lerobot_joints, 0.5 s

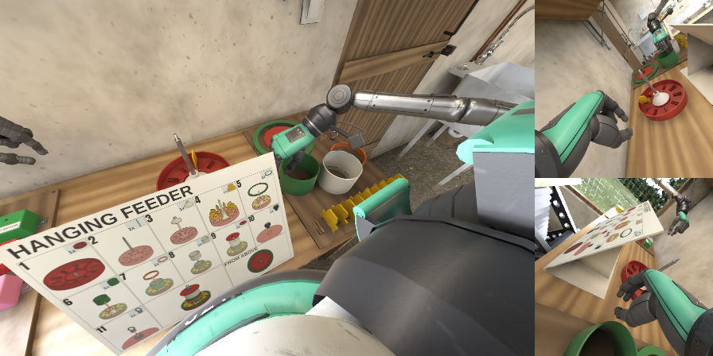R joints 103 95 -114 126 120 -53 -65, 328 -245 132, 4 11 -99, 18 98 11, 17, tips 15 31 125, 24 62 125, 6 63 125, -10 40 66, -21 39 59. L joints 79 53 -68 69 131 -75 -71, 558 230 240, 6 -34 -94, -16 93 -34, 5, tips 15 -33 125, 16 -61 126, 6 -44 75, -10 -40 66, -22 -39 60. Torso joints 320. Base. Head -31 50. Camera 88 -40 518, 50 -33 -80, -52 -85 3
{"right_j1.pos": 103.5, "right_j2.pos": 95.3, "right_j3.pos": -114.3, "right_j4.pos": 125.8, "right_j5.pos": 119.7, "right_j6.pos": -53.4, "right_j7.pos": -65.1, "right_grip.pos": 17, "right_thumb_x.pos": 14.6, "right_thumb_y.pos": 30.8, "right_thumb_z.pos": 124.7, "right_index_x.pos": 24.0, "right_index_y.pos": 62.2, "right_index_z.pos": 125.3, "right_middle_x.pos": 6.0, "right_middle_y.pos": 62.7, "right_middle_z.pos": 125.2, "right_ring_x.pos": -10.1, "right_ring_y.pos": 40.0, "right_ring_z.pos": 66.1, "right_little_x.pos": -21.5, "right_little_y.pos": 38.6, "right_little_z.pos": 59.5, "left_j1.pos": 78.9, "left_j2.pos": 53.4, "left_j3.pos": -67.8, "left_j4.pos": 68.6, "left_j5.pos": 131.3, "left_j6.pos": -74.8, "left_j7.pos": -71.5, "left_grip.pos": 5, "left_thumb_x.pos": 14.6, "left_thumb_y.pos": -32.8, "left_thumb_z.pos": 124.6, "left_index_x.pos": 15.6, "left_index_y.pos": -61.2, "left_index_z.pos": 125.6, "left_middle_x.pos": 5.8, "left_middle_y.pos": -43.7, "left_middle_z.pos": 74.6, "left_ring_x.pos": -10.0, "left_ring_y.pos": -40.1, "left_ring_z.pos": 66.3, "left_little_x.pos": -21.6, "left_little_y.pos": -39.0, "left_little_z.pos": 59.9, "t1.pos": 320.0, "forward.pos": 0.0, "left.pos": 0.0, "turn_left.pos": 0.0, "pan.pos": -31.4, "tilt.pos": 50.3}

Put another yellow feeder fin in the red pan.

{"right_j1.pos": 103.2, "right_j2.pos": 121.6, "right_j3.pos": -116.7, "right_j4.pos": 134.6, "right_j5.pos": 116.1, "right_j6.pos": -69.4, "right_j7.pos": -80.9, "right_grip.pos": 18, "right_thumb_x.pos": 14.7, "right_thumb_y.pos": 31.8, "right_thumb_z.pos": 124.4, "right_index_x.pos": 23.6, "right_index_y.pos": 62.5, "right_index_z.pos": 125.3, "right_middle_x.pos": 6.1, "right_middle_y.pos": 61.9, "right_middle_z.pos": 125.6, "right_ring_x.pos": -10.1, "right_ring_y.pos": 40.1, "right_ring_z.pos": 66.2, "right_little_x.pos": -21.3, "right_little_y.pos": 39.2, "right_little_z.pos": 59.3, "left_j1.pos": 78.8, "left_j2.pos": 53.4, "left_j3.pos": -67.9, "left_j4.pos": 68.5, "left_j5.pos": 131.3, "left_j6.pos": -74.8, "left_j7.pos": -71.5, "left_grip.pos": 5, "left_thumb_x.pos": 14.7, "left_thumb_y.pos": -32.9, "left_thumb_z.pos": 124.4, "left_index_x.pos": 15.4, "left_index_y.pos": -61.7, "left_index_z.pos": 125.6, "left_middle_x.pos": 5.7, "left_middle_y.pos": -43.6, "left_middle_z.pos": 74.1, "left_ring_x.pos": -9.8, "left_ring_y.pos": -40.3, "left_ring_z.pos": 65.9, "left_little_x.pos": -21.5, "left_little_y.pos": -39.0, "left_little_z.pos": 59.9, "t1.pos": 320.7, "forward.pos": 0.1, "left.pos": 0.1, "turn_left.pos": 0.0, "pan.pos": -31.4, "tilt.pos": 50.3}
